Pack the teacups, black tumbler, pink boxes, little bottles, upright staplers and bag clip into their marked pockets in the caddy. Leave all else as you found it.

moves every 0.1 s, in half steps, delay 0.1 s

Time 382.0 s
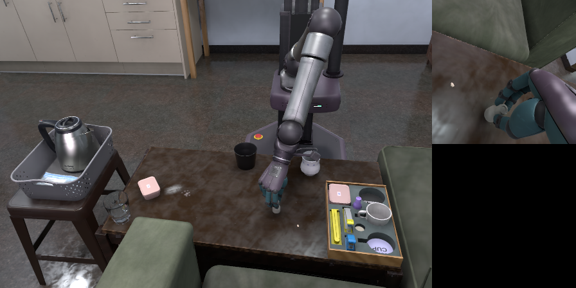C536 R531714460500600500441500420010t515534624i524560626m506559625r490540560l479540555e576593529

R568410471500476500500
R579412466500472500500
R587416462500470500500i499495498r500501499l500501499
R591422459498470500500
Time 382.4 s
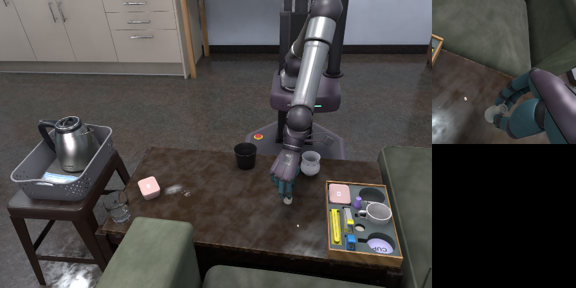C536 R542699455500600500451500413011t515534624i524560626m506559625r490541558l479540553e578585538

R595428457498470500500
R600436455498470498500r499501499l500501499
R604446454500470498500
R608460454500472498500
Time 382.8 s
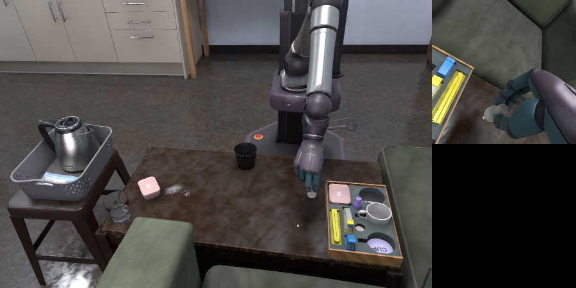C536 R559687448500600499468499405010t515534624i524560625m506559625r490542557l478541552e580581544

R610480452500472500500
R608502454498472500500
R595534457498470498500
R581564464498472498500
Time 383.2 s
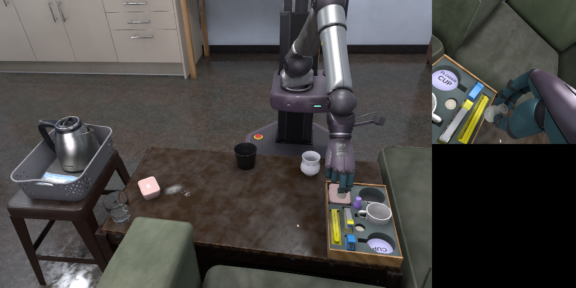C536 R580683438500600499487499401010t515534624i524560625m506559625r490542557l478541551e582584540

R556590474500472498500
R537602485498476498500t502510497i499494498m500496498r500501499
R519592493498482498500t502511497
R508570499
